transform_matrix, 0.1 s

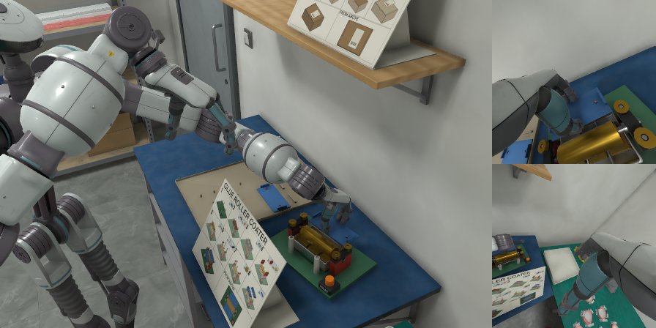R 637 -106 646, 0 0 -100, 100 0 0, 119, tips 21 -14 152, 30 130 154, 6 130 155. L 852 321 105, -1 1 -100, -49 -87 0, 51, tips 21 -23 153, 30 -92 154, 6 -97 155. Base. Camera 1058 -808 1118, -34 76 -56, 92 38 -6
right matrix: 0.001 1.000 -0.003 0.637 1.000 -0.001 0.005 -0.106 0.005 -0.003 -1.000 0.646; gripper: 0.119; thumb: 0.021 -0.014 0.152; index: 0.030 0.130 0.154; middle: 0.006 0.130 0.155
left matrix: 0.869 -0.495 -0.010 0.852 -0.495 -0.869 0.005 0.321 -0.011 0.001 -1.000 0.105; gripper: 0.051; thumb: 0.021 -0.023 0.153; index: 0.030 -0.092 0.154; middle: 0.006 -0.097 0.155
base: 0.000 0.000 0.000

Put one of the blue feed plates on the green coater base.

left matrix: 0.869 -0.495 -0.011 0.851 -0.495 -0.869 0.005 0.321 -0.012 0.001 -1.000 0.105; gripper: 0.036; thumb: 0.023 -0.038 0.150; index: 0.030 -0.084 0.153; middle: 0.006 -0.090 0.153
